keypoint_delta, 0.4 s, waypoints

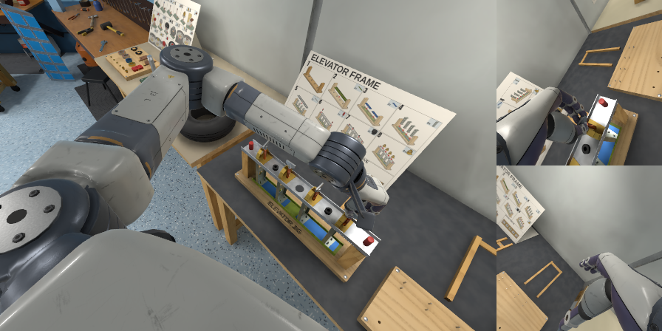R 580 148 -54, 0 100 0, 56 0 83, 96, tips 15 -12 123, 21 106 124, 4 106 125, -13 107 122, -28 104 102. L 252 477 229, -1 100 0, -99 -1 -10, 7, tips 15 -37 124, 24 -61 126, 6 -57 125, -10 -40 66, -21 -39 59. Base. Camera 704, 0 79 62, 100 0 0

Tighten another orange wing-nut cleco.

R499500501501500499501500499 L500500501508500514489500490t502478491i498512496m500510495r500500497l501500497 B500500500
